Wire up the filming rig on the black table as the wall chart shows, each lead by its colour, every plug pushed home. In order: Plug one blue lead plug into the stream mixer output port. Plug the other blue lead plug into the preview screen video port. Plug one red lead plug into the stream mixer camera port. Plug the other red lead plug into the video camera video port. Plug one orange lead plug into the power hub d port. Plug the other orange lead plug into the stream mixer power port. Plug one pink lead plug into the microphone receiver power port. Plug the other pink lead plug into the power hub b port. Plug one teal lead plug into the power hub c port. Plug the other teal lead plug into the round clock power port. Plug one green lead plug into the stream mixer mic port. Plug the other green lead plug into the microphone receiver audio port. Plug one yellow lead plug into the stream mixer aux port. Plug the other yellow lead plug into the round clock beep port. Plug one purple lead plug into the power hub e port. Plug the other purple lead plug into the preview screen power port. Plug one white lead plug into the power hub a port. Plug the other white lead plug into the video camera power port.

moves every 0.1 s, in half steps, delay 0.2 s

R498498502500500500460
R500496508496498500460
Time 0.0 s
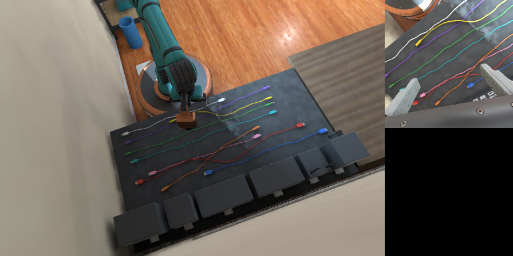C565 R470715368500600500600500497110

R502492514490496500460
R505488530480494501460
R507482544468490499460
R511478554460488498472
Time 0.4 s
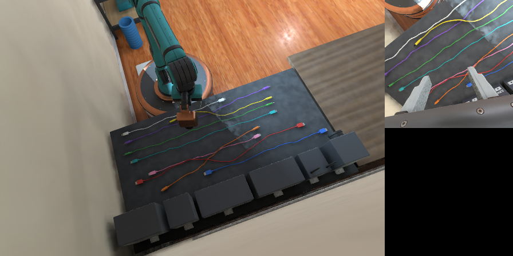C565 R471714369500600496600500498046

R512474560456484498500
R514474560454484497500
R514474561454484497500
R514474562454486496500
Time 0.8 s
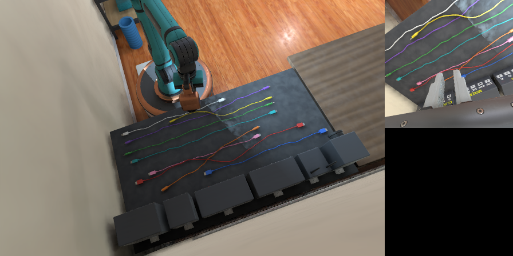C565 R473711378502596473600500506018

R515472562454486494500
R517472563455484491500
R517472564455484490500
R518472563455484491500
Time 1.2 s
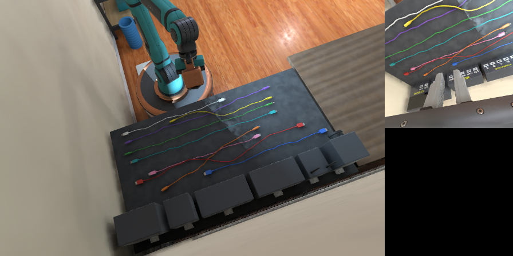C565 R476707388507585449599500515018

R518470564455484489500
R518470565457484489500
R518470566458484488500
R518470562459484489500
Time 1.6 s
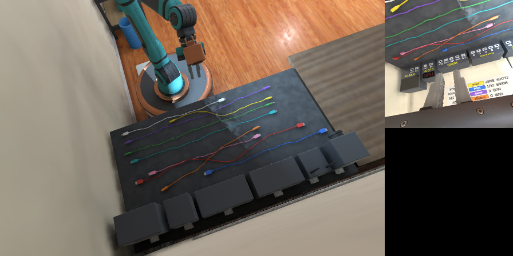C565 R479702398517569430597500523018

R518472557462486489500
R515478546469488491500
R512484535478492491500
hold
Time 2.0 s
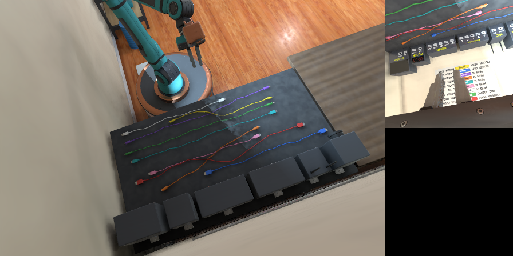C565 R481698408527551418595500531018

R504494511495498498500
R503498503
hold
hold
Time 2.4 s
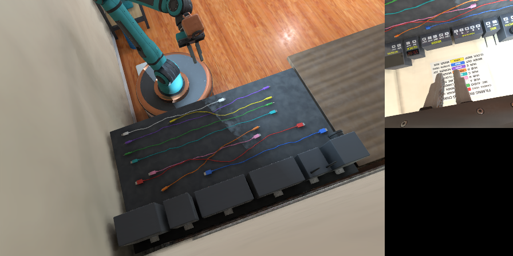C565 R482696410529545416594500533018

hold
hold
hold
R504498502
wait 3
E499503
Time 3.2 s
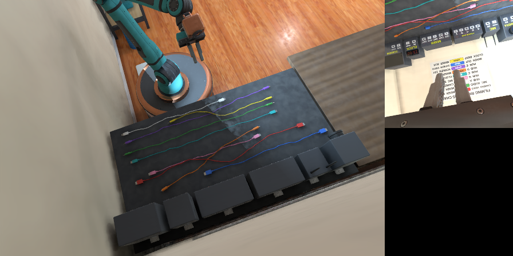C565 R482696410529545416594500533018

E496522
E490552
E484585
E480605
E480605
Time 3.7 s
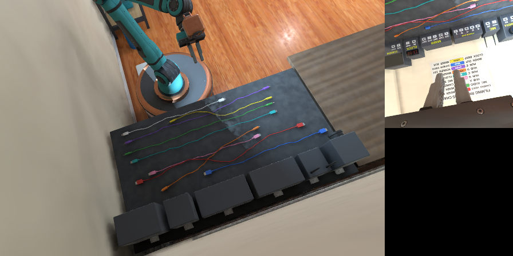C565 R482696410529545416594500533018

E485583
hold
hold
hold
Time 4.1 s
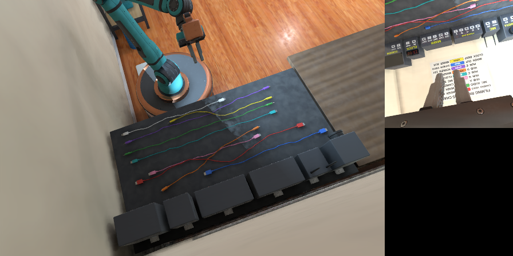C565 R482696410529545416594500533018

hold
hold
hold
hold
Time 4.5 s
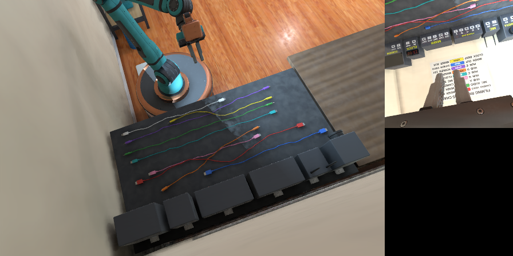C565 R482696410529545416594500533018

R503512484500506500514
R506524464502512501500
R513546432504524501500
R515562406506536502500
R517574388508544502500
R519578383508546502500
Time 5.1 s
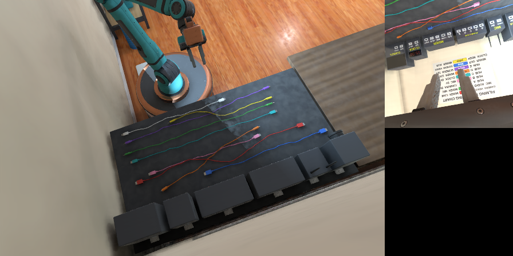C565 R483701404522547414597500525032

R517578383508546501500
R517578383508546501500
R516578382508548500500
R516578383508548500500
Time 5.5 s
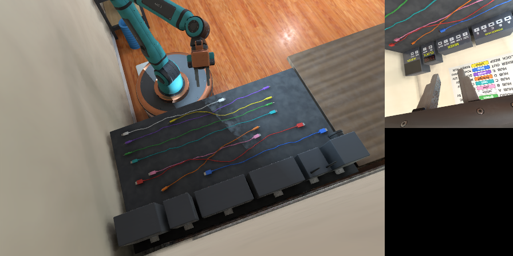C565 R486716382497552414600500497032

R517578386506548499500
R517576386506548499500
R518576387506548499500
R517576388508546498500
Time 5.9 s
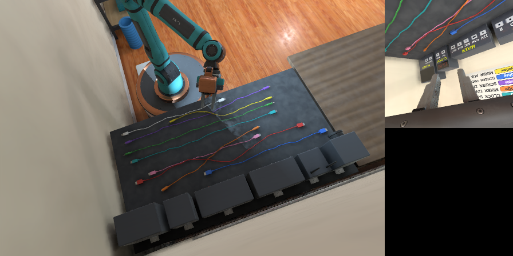C565 R488727365478555420596500473032

R516576388507546495500
R517576390506546495500
R517576390504546495500
R518576391505546497500
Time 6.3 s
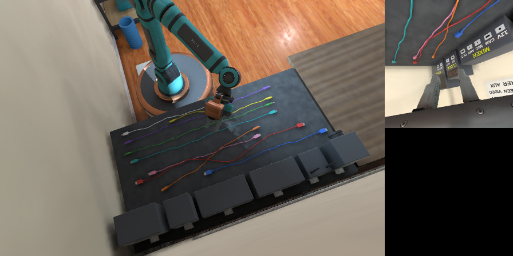C565 R492742343457560433584500446032

R516570398505542496500
R516562410505538496500
R511544434503528497500
R507528457503520497500
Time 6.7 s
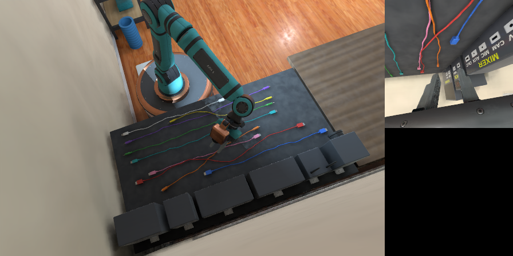C565 R495753328444563446570500428032

R502512479
hold
R498500499
hold
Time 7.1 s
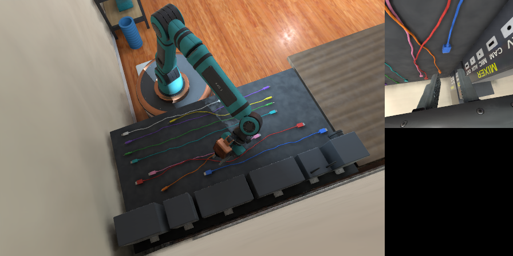C565 R496758320439564453561500421032

hold
hold
hold
R496494502
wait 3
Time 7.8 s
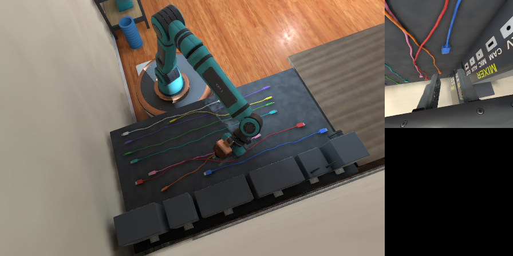C565 R496758320439564453561500421032

hold
R486510492500508500500
R472526481500516500500
R456548469500526500500
R450562464500532500500
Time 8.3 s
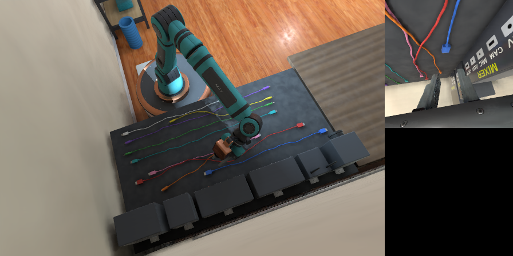C565 R494760319438564455558500419032

R454568467497536501500
R463570476499538502500
R477562488500530500500
R485550495500522500500
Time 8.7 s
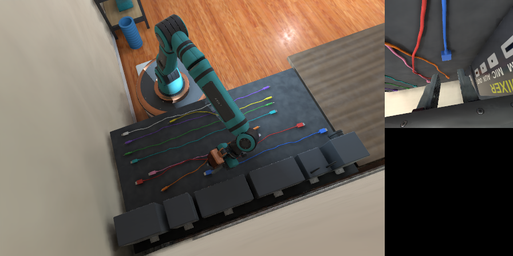C565 R487771313430564468542500409032

R494534500
R497522501
R499510502500502500500
hold
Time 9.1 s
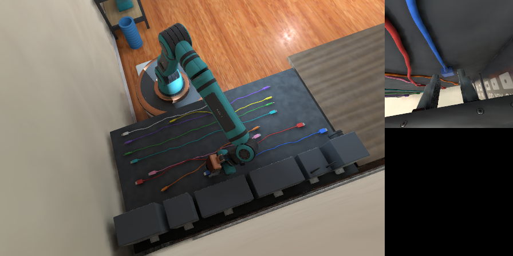C565 R485779312428564475533500406032

hold
R499500502500500500468
hold
hold
hold
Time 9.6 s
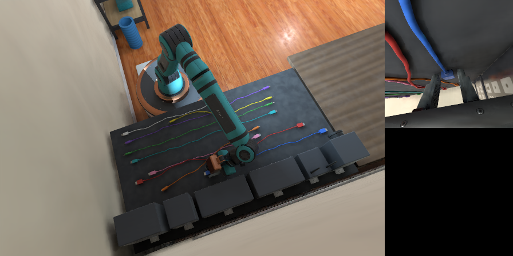C565 R485779312427564475532500405023

R497498501
R497486501
R497468501
R496440499501494498500
R494420498500486500500
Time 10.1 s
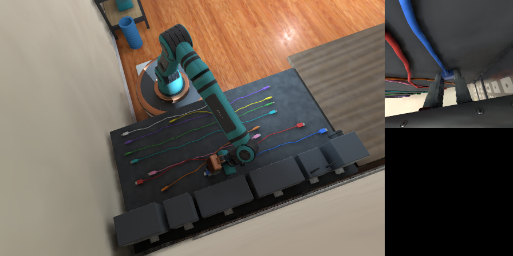C565 R485778312427564475532500405019

R490424492500474500500
R485442488498462499500
R482464486498456499500
R482482487498452499500
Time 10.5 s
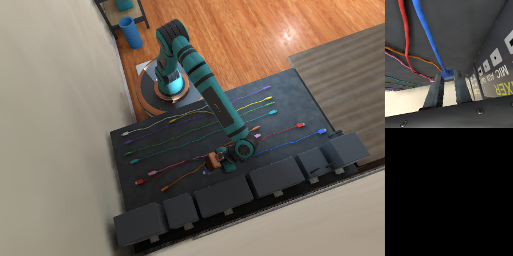C565 R484766311431564467543500410019

R482492487500452500500
R482496488500452500500
R483496489500452500500
R483496493498452499500
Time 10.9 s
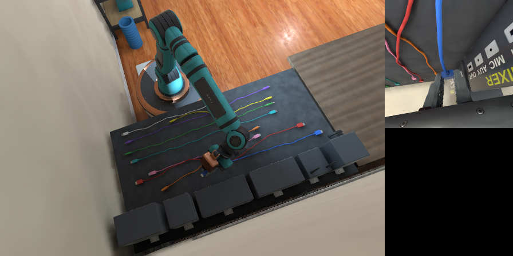C565 R482765308442564450566501425019

R483498494499452499500
R482496494499452498500
R484496495499452498500
R485496495499452498500
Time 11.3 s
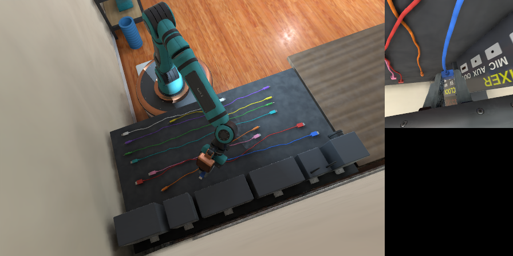C565 R479765307458564436584500445019

R484498495500452500500
R485498496500452500500
R483498496500452500500
R484498497499452498500
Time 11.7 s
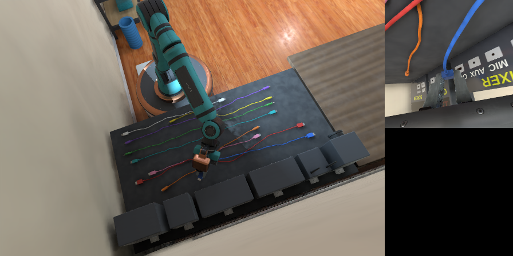C565 R477765305477564427595501470019

R485496495500452498500
R487496496500452498500
R489500491500456500500
R492504488500460500500
